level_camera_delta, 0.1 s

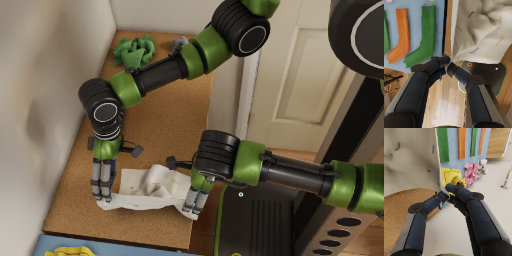R -230 797 367, -12 67 -73, -9 -74 -67, 0, tips 0 -7 145, 12 4 148, -12 1 147. L -24 797 339, -27 92 -28, 13 32 94, 0, tips 0 3 146, 12 -5 147, -12 -5 147. Base. Camera 1697, -2 82 57, 100 3 0

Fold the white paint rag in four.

R498512485500499499500t500522487i500480489m500483490 L498513485497499497501t500477486i500517491m500519491 B500500500
